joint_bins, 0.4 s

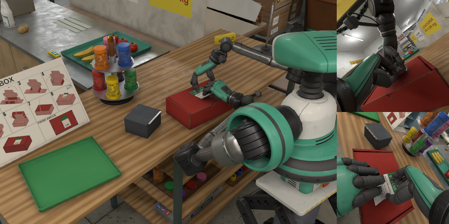R joints 77 27 -59 81 76 -77 -3, 568 -37 990, -15 -2 -99, 63 77 -11, 40, tips 15 18 124, 21 74 125, 4 72 124, -13 74 121, -27 78 109. L joints 51 17 -74 115 -35 -92 74, 513 -31 996, 73 7 -68, -67 -7 -74, 2, tips 15 -38 123, 21 -55 125, 5 -57 123, -13 -56 121, -27 -55 110. Torso joints 258. Base. Camera -465 850 1820, 68 -46 -58, -56 -83 -1

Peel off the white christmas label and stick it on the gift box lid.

128 128 128 129 128 128 128 119 128 128 128 128 128 128 128 130 128 128 129 128 128 128 128 128 128 128 128 128 128 128 110 128 146 128 128 116 128 128 117 129 128 115 129 128 114 128 128 128 128 128
